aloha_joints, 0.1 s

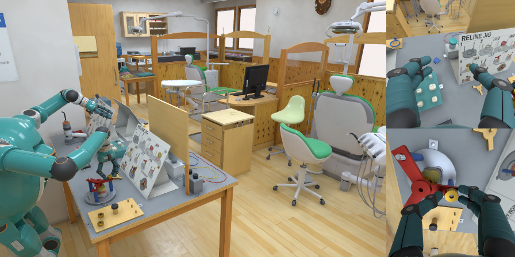R joints 84 55 -59 105 86 -97 38, 462 -148 100, 2 0 -100, 87 50 2, 28, tips 0 -23 146, 12 22 147, -12 22 147. L joints 89 84 -45 138 -117 83 -13, 484 215 313, 82 -5 -57, -3 -100 5, 73, tips 0 46 145, 12 -45 147, -12 -44 147. Torso joints 467. Base. Camera 549 -1422 801, 26 90 -35, 96 -28 -1
[1.548, 1.471, -0.782, 2.403, -2.043, 1.446, -0.222, 0.58, 0.000, 0.046, 0.145, 0.012, -0.045, 0.147, -0.012, -0.044, 0.147, 1.467, 0.951, -1.026, 1.835, 1.509, -1.692, 0.656, 0.23, 0.000, -0.023, 0.146, 0.012, 0.022, 0.147, -0.012, 0.022, 0.147, 0.467, 0.000, 0.000, 0.000]

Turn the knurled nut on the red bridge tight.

[1.548, 1.471, -0.782, 2.403, -2.043, 1.446, -0.222, 0.58, 0.000, 0.046, 0.145, 0.012, -0.045, 0.147, -0.012, -0.044, 0.147, 1.480, 0.965, -1.046, 1.835, 1.524, -1.674, 0.144, 0.23, 0.000, -0.023, 0.146, 0.012, 0.022, 0.147, -0.012, 0.022, 0.147, 0.467, 0.000, 0.000, 0.000]
